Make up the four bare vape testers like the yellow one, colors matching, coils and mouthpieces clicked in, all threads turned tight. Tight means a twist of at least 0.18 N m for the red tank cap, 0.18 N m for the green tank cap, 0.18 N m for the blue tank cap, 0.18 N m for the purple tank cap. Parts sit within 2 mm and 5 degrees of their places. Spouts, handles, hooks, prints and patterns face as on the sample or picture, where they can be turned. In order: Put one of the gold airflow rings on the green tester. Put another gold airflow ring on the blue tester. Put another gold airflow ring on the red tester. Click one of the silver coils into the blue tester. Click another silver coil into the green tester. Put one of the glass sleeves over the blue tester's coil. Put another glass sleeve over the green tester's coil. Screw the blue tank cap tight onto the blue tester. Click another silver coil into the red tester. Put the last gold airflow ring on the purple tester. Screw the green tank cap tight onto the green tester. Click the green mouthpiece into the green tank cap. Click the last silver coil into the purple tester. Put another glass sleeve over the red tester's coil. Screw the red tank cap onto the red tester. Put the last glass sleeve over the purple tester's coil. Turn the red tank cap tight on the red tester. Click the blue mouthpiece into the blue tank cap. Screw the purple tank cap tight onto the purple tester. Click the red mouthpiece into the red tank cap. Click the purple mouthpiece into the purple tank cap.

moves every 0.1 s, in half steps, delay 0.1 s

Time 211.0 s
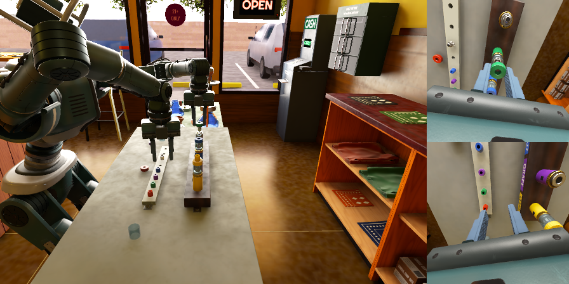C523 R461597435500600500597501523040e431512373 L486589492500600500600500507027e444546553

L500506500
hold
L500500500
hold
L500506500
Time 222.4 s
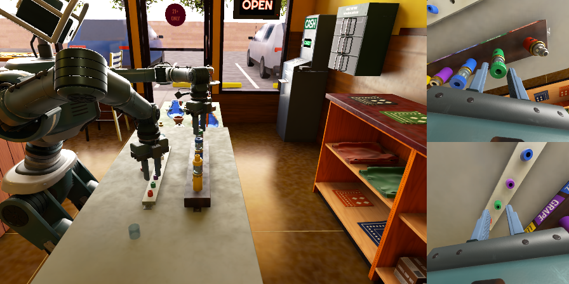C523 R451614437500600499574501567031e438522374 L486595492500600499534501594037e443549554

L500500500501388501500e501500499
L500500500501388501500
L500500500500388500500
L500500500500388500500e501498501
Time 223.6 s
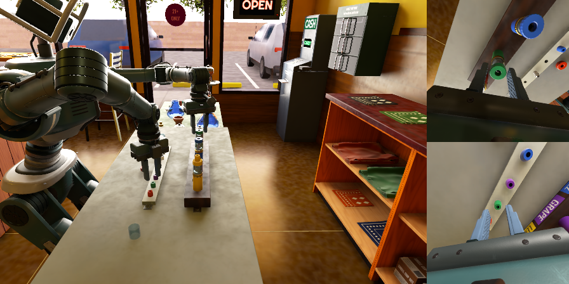C523 R451615437500600499574501567031e438522374 L486595492500600500417500445037e443549553

L500500500500388500500
L500500500500388500500e501498499
L500500500500390500500
L500500500500390500500
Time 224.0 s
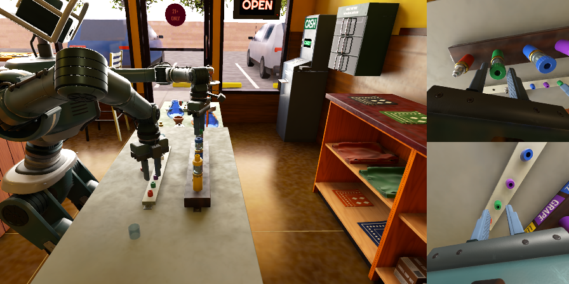C523 R451615437500600499574501567031e438522374 L486595492500600500485500401037e443549553

L500500500500388500500e501500501
L500500500500388500500
L500500500500390500500
R500500500 L500500500500390500500e500498503
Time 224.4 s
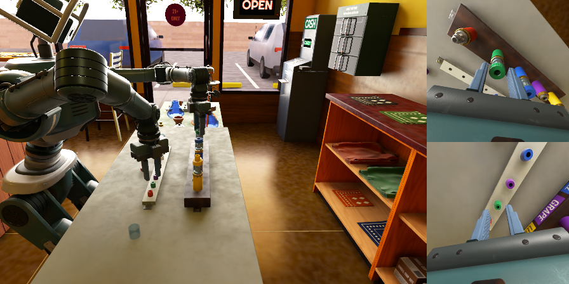C523 R451615437500600499574501567031e438522374 L486595492500600500563500422037e444550553

L500500500500388500500
L500500500499388499500
L500500500499388499500e500500503
L500500500500396500500
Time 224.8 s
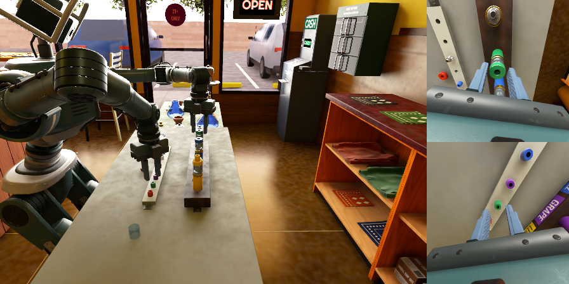C523 R451615437500600499574501567031e438522374 L486595492500600500600500494037e443550553

L500500500500436500500
L500500500500476500500
L500500500
hold
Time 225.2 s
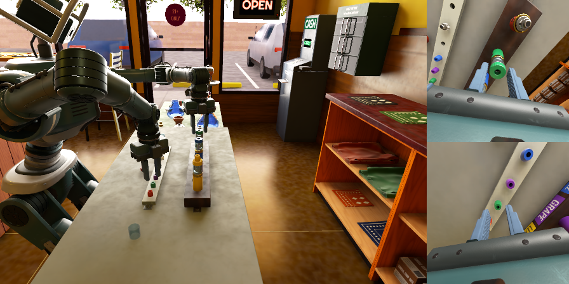C523 R451615437500600499574501567031e438522374 L486595492500600500594500534037e443550553

R500502500 L500500500500502500484
R500510500 L500500500500506500500
R500520500 L500500500500516500500
R500530500e510528499 L500500500500550500500
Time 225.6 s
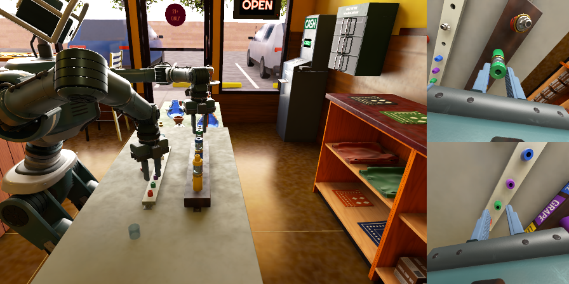C523 R451616437500600499574501567031e439523375 L486595492500600500595500530029e443550553

R500534500e510540493 L500500500500586500500
R500528500e509532495 L500500500500604500500e500494500
R500518500501500499469 L501500501500608500490
R500510500 L501500501500608500500
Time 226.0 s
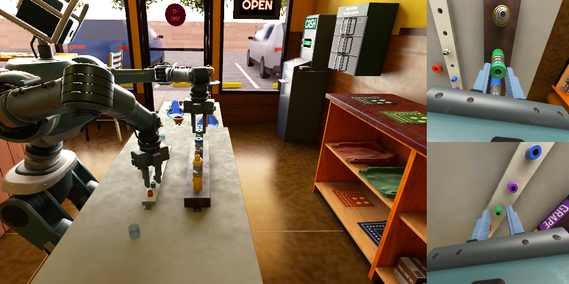C523 R451622437500600499574501567031e441529374 L486595492500600500595500468029e443549553

R500504500500500500500 L503500500500606500500
R500500500 L503500500500606500500e501498501
L503500500500608500500
L503500500500608500500
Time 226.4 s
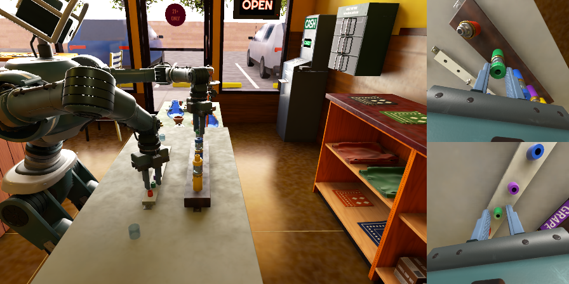C523 R451623437500600499574500567022e441530374 L485595492500600500543500410028e443549553

L503500500500608500500e501498501
L503500500500606500500
L501500499500606500500
L501500499500608500500
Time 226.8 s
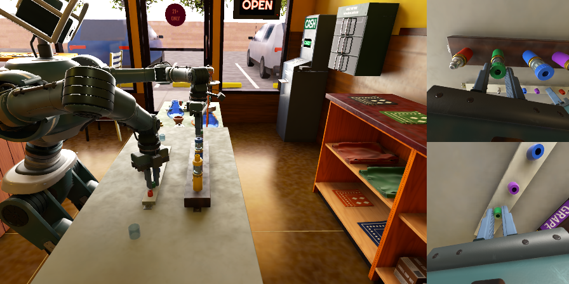C523 R451623437500600499574500567015e441530374 L485595492500600500465500406028e443550553

L501500499500608500500e501496499
L501500499500608500500
L501500499500608500500
L501500499500608500500
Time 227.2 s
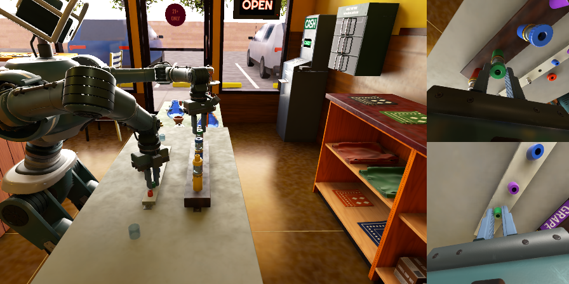C523 R451623437500600499574500567015e441530374 L486596492500600500408500460028e443549554

L501500499500608500500e501496499
L501500499500606500500
L501500499500608500500
L500500497500608500500
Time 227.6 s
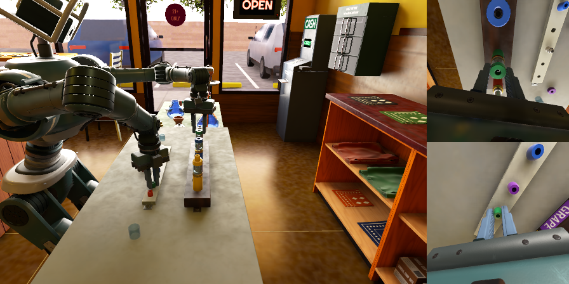C523 R451623437500600499574500567015e441530374 L486596492500600500408500538028e443549554

L500500497500606500500e503496497
L500500497500608500500
L500500497500608500500
L501500499500608500500
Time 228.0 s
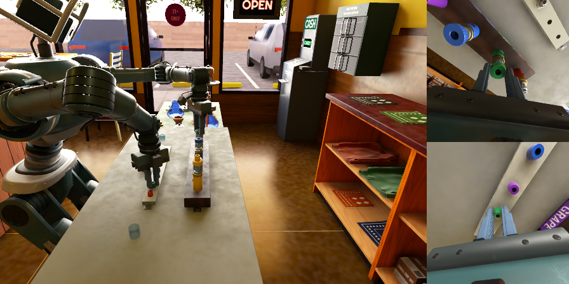C523 R451623437500600499574500567015e441530374 L486596492500600499464501593028e443549553

L500502500500608500500e501496499
L500502500500610500500
L500502500500604500500
L500502500500568500500
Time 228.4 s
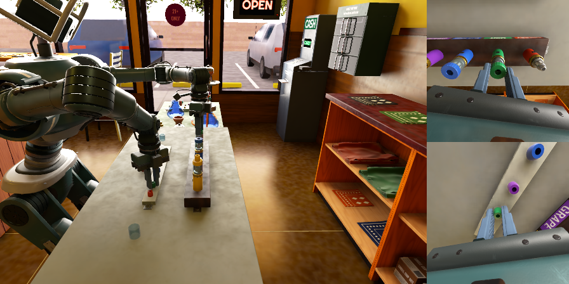C523 R451623437500600499574500567015e441529374 L486596492500600499540501592029e443549553

L500500500500526500500
hold
hold
L500500500500504500512
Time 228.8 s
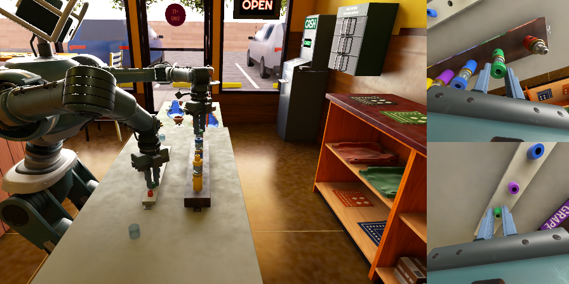C523 R451623437500600499574500567015e441529374 L486596492500600499556501583027e443549553

hold
hold
hold
R500498500500498500500 L500498500500498500500
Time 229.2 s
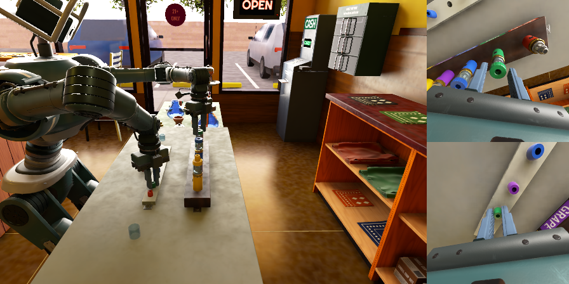C523 R451623437500600499574500567015e441529374 L486596492500600499557500582039e443549553

R500488500500486500500 L500488500500486500500
R503476503500474500500 L497474503500472500500
R512462516500468500500 L485468516500466500500
R521452532500468500500 L469472534500466500503
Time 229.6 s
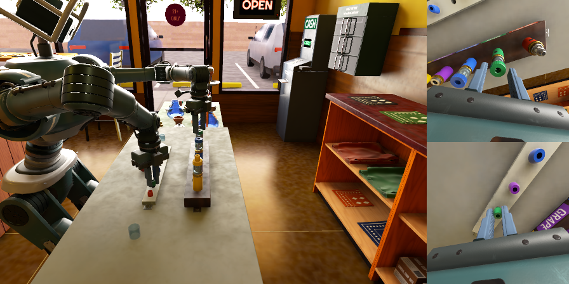C523 R452619437500600499565500576015e440527374 L485592492500600499545501589039e443547555

R532446552500468500500 L451494556500464500500e466496564
R543444567500466500500 L439514570500464500500e453502582
R548448573500466500500 L435526577501466501500
R549450574500468500500 L432532576501466501500
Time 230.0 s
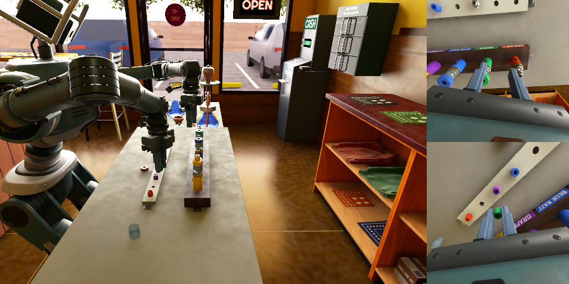C523 R459607449500600499544501590015e443524384 L474592505501600500520500598042e434548571

R547454574500468500500 L432538574499464501500
R548454576500468500500 L433540572499464501500
R549456574501468499500 L435540574501466501500
R549456574500466497500 L435542574501466501500
